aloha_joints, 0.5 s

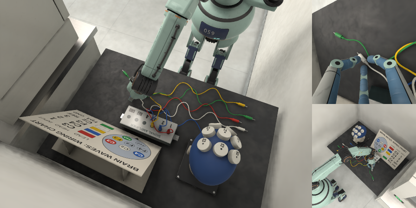R joints 12 59 68 -26 60 -50, 529 -227 33, -26 -36 -90, 53 72 -44, 19, tips 0 -18 147, 16 9 147, -15 9 146. Torso joints 287. Base. Camera 897 37 839, -39 -17 -91, -39 92 -1
[0.216, 1.027, 1.193, -0.460, 1.040, -0.870, 0.14, 0.000, -0.018, 0.147, 0.016, 0.009, 0.147, -0.015, 0.009, 0.146, 0.287, 0.000, 0.000, 0.000]

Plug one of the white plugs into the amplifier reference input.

[0.216, 1.041, 1.190, -0.465, 1.029, -0.864, 0.03, 0.000, -0.017, 0.147, 0.004, 0.002, 0.144, -0.003, 0.002, 0.143, 0.287, 0.000, 0.000, 0.000]
